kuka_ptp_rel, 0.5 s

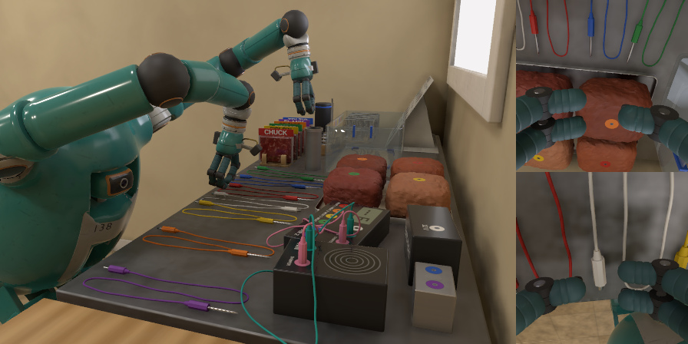R joints 144 15 -90 80 -53 80 0, 347 169 31, -20 -3 -98, -2 -100 4, 22, tips 0 -20 129, 12 19 130, -12 19 130. L joints 149 91 -93 94 110 -96 -53, 528 334 200, 20 -5 -98, -3 100 -5, 22, tips 0 20 130, 12 -19 131, -12 -19 131. Torso joints 349. Base. Camera 803 -780 346, -34 90 -26, 94 35 -1

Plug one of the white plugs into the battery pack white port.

R: PTP_REL {A1 -0.92, A2 -0.86, A3 -0.65, A4 -0.56, A5 -0.94, A6 -0.04, A7 -1.45}
R: GRIP(22.9)
L: GRIP(22.1)
